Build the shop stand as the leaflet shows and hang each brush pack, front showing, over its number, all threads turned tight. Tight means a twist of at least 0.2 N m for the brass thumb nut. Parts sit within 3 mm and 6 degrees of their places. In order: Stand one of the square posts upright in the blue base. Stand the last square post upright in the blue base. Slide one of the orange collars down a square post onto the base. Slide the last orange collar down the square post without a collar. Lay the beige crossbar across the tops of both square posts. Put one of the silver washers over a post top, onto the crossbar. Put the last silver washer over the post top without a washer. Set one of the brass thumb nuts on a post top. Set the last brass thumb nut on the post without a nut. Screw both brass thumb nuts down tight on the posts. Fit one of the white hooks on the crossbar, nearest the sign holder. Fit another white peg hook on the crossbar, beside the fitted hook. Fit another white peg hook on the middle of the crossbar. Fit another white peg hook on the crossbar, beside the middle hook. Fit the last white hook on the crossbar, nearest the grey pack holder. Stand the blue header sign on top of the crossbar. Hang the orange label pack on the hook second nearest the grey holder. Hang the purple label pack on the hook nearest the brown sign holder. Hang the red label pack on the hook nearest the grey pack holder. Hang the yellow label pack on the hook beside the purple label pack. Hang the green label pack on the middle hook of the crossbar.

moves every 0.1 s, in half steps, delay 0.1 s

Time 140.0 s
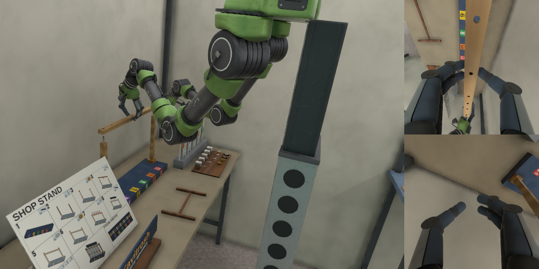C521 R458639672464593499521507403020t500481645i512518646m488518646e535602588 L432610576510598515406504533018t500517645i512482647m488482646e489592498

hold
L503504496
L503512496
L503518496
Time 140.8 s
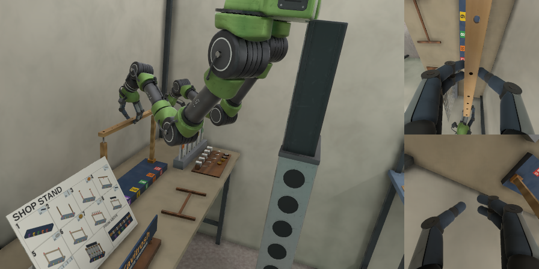C521 R458639672464593499521507403020t500481645i512518646m488518646e535602588 L433614576510599514406505533018t500517645i512482647m488482646e490593497

L500520498502500498500
L501524496504500499500
L503526496505500497500
L503520496504500499500
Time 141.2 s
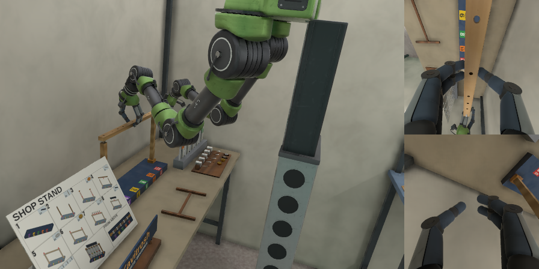C521 R458639672464593499521507403020t500481645i512518646m488518646e535602588 L433618576511598515406505534018t500517645i512482647m488482646e490594496

hold
L501500496
Lm500516494
hold
hold
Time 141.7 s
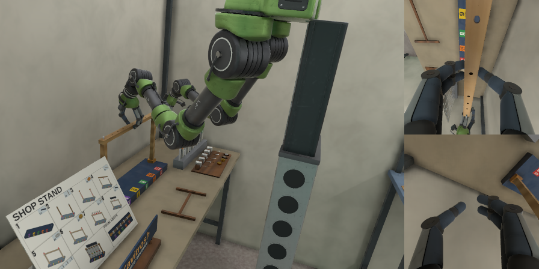C521 R458639672464593499521507403020t500481645i512518646m488518646e535602588 L433620576511598517406505534018t500517645i512482646m488482646e491595495

L500500498t500492497i500509497m500508497
Lt500499500i500501500m500501500
Lt500501500i500498500m500498500
L503498496t500502500i500497500m500497500
L503482496t500503500i500496500m500496500
L503462496t500500499i500501500m500501500
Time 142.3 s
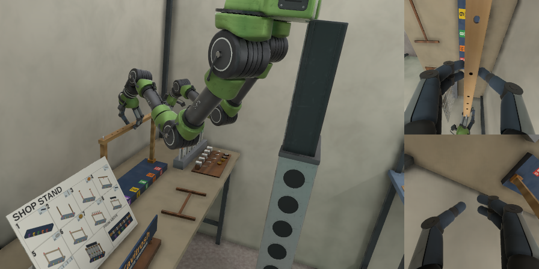C521 R458639672464593499521507403020t500481645i512518646m488518646e535602588 L433620576511598516406505534023t500520645i512480647m488479646e491595495

L507448493502494500500t500505500i500495500m500496500
L518450484504486501500i500496500
L532462474510474499500t500505501m500496500
L541478465514464500500t500503501
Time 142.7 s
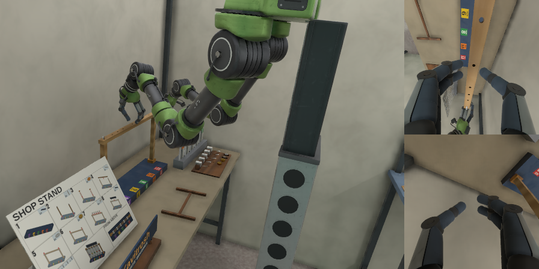C521 R458639672464593499521507403020t500481645i512518646m488518646e535602588 L434612574510598518404504529031t500524645i512476647m488476646e491594496

L548492458516456498500
L551502455519450497500
L549512454519448495500
L543522453519446495500
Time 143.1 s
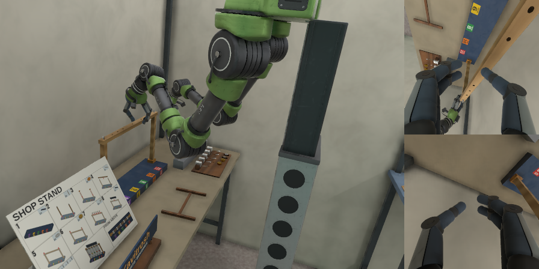C521 R458639672464593499521507403020t500481645i512518646m488518646e535602588 L442611568505595530400504504034t500526646i512475647m488475646e497600489

L537532455519448495500
L528540455521448495500
L522546457521448495500
L518552456521448495500
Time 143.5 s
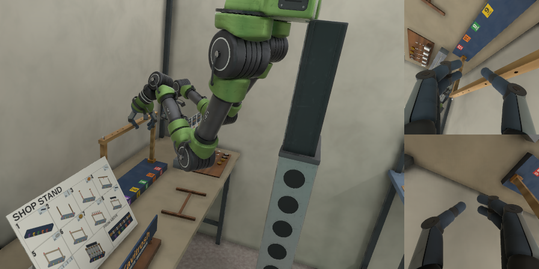C521 R458639672464593499521507403020t500481645i512518646m488518646e535602588 L448617561496591542404508473034t500526646i512475647m488475646e505607480

L514556458521448495500
L514560458523448493500
L514564458523448493500
L518566456523448493500
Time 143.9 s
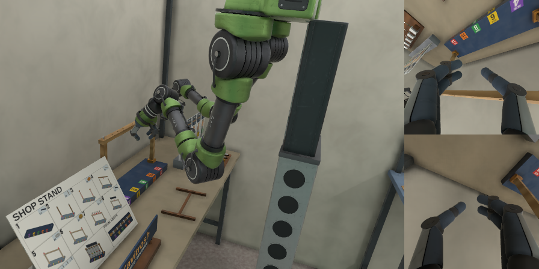C521 R458639672464593499521507403020t500481645i512518646m488518646e535602588 L450626554485585551417517447034t500526646i512475647m488475647e512611469

L522568457521448495500
L526568455521448495500
L528570455521448497500
L531570452523448497500
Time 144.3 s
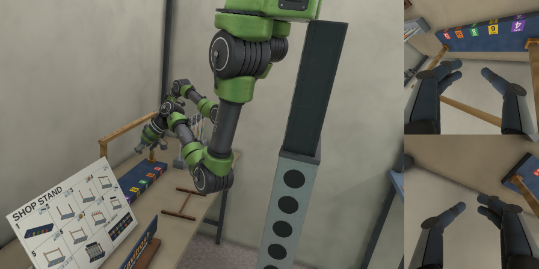C521 R458639672464593499521507403020t500481645i512518646m488518646e535602588 L453638548471579554437528427034t500526646i512475647m488475647e519614458

L533570452523448497500
L533568450523446497500
L533568452520446499500
L531568450520446499500
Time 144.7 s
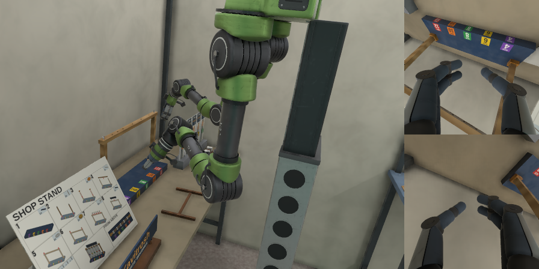C521 R458639672464593499521507403020t500481645i512518646m488518646e535602588 L458650540455572553463539416034t500526646i512475647m488475647e525614448

L533566450522448499500
L531566450522448499500
L531562452522450499500
L528556455518454499500
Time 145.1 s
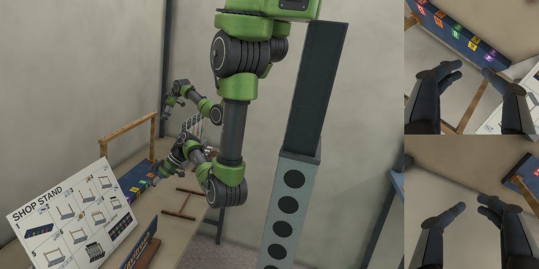C521 R458639672464593499521507403020t500481645i512518646m488518646e535602588 L463662531440566545490550414034t500526646i512475647m488475646e528614441

L523546465516462500500
L518534472512472500500
L511520481
L505508491504492499500
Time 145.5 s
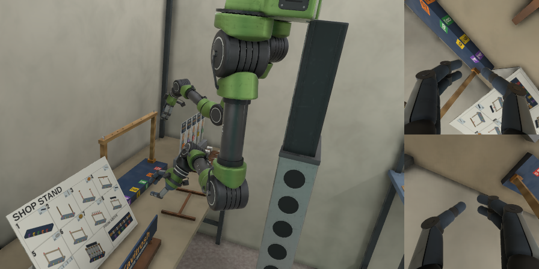C521 R458639672464593499521507403020t500481645i512518646m488518646e535602588 L467669525431563537508557418034t500526646i512475647m488475647e528614437

hold
hold
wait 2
Rt500492503i500508503m500508503
Rt500474505i500521504m500521504
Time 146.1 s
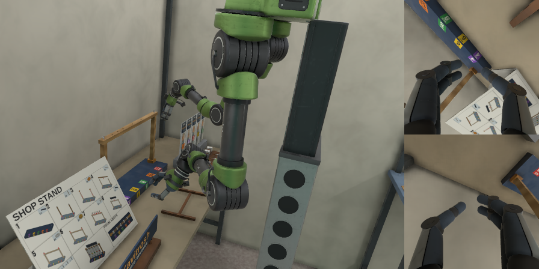C521 R458639672464593499521507403020t500481645i512518646m488518646e535602588 L467670525431563536511558419034t500526646i512475647m488475647e528614437

Rt500460503i500541503m500541503
Rt500455498i500540500m500540500
Rt500467496i500536497m500536497
Rt500481496i500522496m500522496
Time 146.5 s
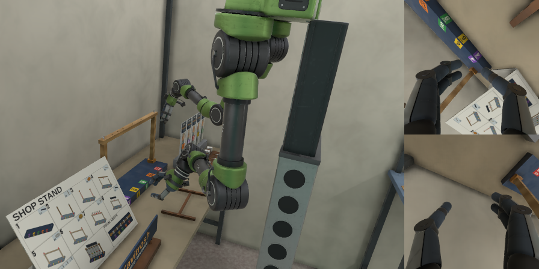C521 R458639672464593499521507403090t500445650i512552651m488552651e535602588 L467670525431563536511558419034t500526646i512475647m488475647e528614437

Rt500491498i500512497
Rm500505498
R504496499t500503499i500498499m500498499
R518488499500504498500t500512499i500489499m500489499
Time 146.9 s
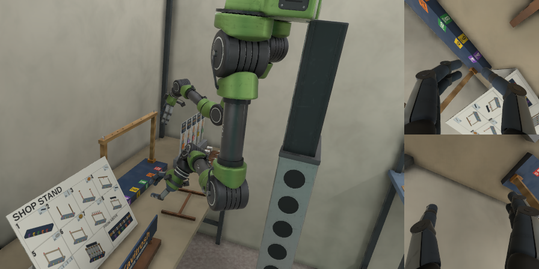C521 R458639672464593499521507403126t500425646i512573647m488573647e535602588 L467670525431563536510558419034t500526646i512475647m488475647e528614437

R536476501499506496500
R558464502497510492500t500510499i500490499m500489499
R574456504495512489500t500511500i500489500m500489500
R584452504495514489500t500512500i500488500m500488500
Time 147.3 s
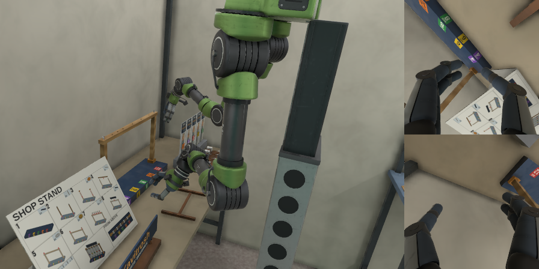C521 R463636672466594500518506402108t500437645i512562647m488561646e537602588 L467670525431563536510558419034t500526646i512475647m488475647e528614437

R588450504495514489500t500512500i500488500m500487500
R590450504495514489500t500512500i500488499m500488498
R590452504497514490500t500512494i500488494m500488493
R591456502497514490500t500512490i500487489m500487487
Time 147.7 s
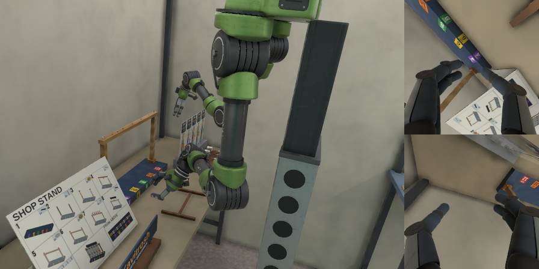C521 R478628674472596500510503401080t500451646i512548646m488547646e540604588 L467670525431563536510558419034t500526646i512475647m488475647e528614437

R593462501497514490500t500513484i500487485m500488486
R596470503497514490500t500511488i500489489m500489490
R598480504499514490500t500511493i500490494m500490496
R598494504499514490500t500511498i500490498m500490499
